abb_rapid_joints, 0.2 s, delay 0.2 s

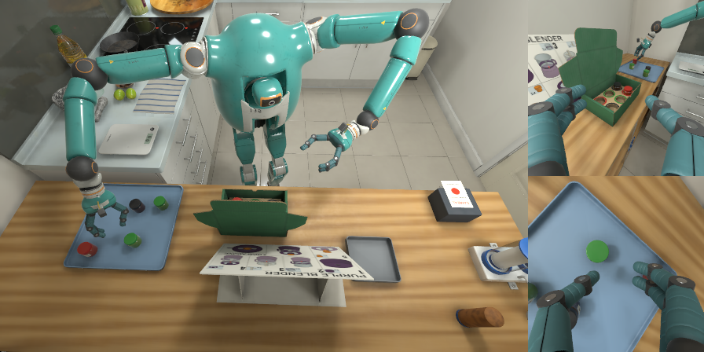R joints 54 99 -69 83 100 -43 62, 465 -625 108, 40 -10 -91, 39 -88 27, 46, tips 0 -32 145, 12 32 146, -12 31 146. L joints -63 147 40 113 69 43 109, 429 95 219, 30 -93 -21, -95 -30 1, 84, tips 0 51 145, 12 -50 146, -12 -50 147. Torso joints 479. Base. Camera 872 -180 882, -52 12 -85, 24 97 -1
T_ROB_R: MoveAbsJ [54.3,99.5,-68.9,83.1,99.7,-43.1,62.4], vmax, fine, tool0;
T_ROB_R: g_MoveTo 46.3;
T_ROB_R: Set_thumb [0.0,-32.0,145.1];
T_ROB_R: Set_index [11.5,31.8,146.3];
T_ROB_R: Set_middle [-11.5,31.0,146.4];
T_ROB_L: MoveAbsJ [-63.2,146.7,39.6,112.8,69.5,43.0,109.3], vmax, fine, tool0;
T_ROB_L: g_MoveTo 83.5;
T_ROB_L: Set_thumb [0.0,50.7,145.3];
T_ROB_L: Set_index [11.5,-49.6,146.4];
T_ROB_L: Set_middle [-11.5,-50.2,146.8];
Set_torso [479.2];
Set_base [0.0,0.0,0.0];

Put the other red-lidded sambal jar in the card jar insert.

T_ROB_R: MoveAbsJ [49.1,93.3,-65.6,58.6,119.3,-42.9,58.2], vmax, fine, tool0;
T_ROB_R: g_MoveTo 46.0;
T_ROB_R: Set_thumb [0.0,-32.2,145.1];
T_ROB_R: Set_index [11.5,31.7,146.3];
T_ROB_R: Set_middle [-11.5,31.2,146.4];
T_ROB_L: g_MoveTo 83.8;
T_ROB_L: Set_thumb [0.0,50.8,145.3];
T_ROB_L: Set_index [11.5,-49.6,146.3];
T_ROB_L: Set_middle [-11.5,-50.0,147.5];
